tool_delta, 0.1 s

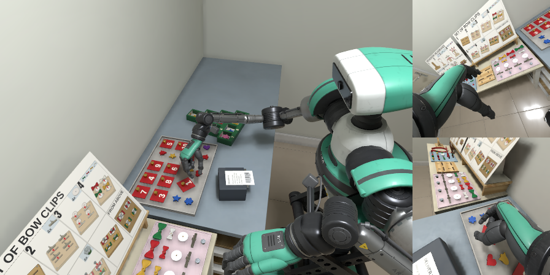R -46 818 750, 23 90 -36, -85 0 -53, 10, tips 15 29 124, 15 65 126, 6 43 74, -10 40 66, -22 39 59. L 103 567 267, 1 100 0, 100 -1 -9, 96, tips 15 12 123, 21 -106 124, 4 -106 125, -13 -107 122, -28 -104 102. Base. Camera 928, 0 64 77, 100 0 0

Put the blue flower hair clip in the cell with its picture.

R519542527499499501501t500500500i500500500m500500500r500500500l500500500 L500500500500500500500
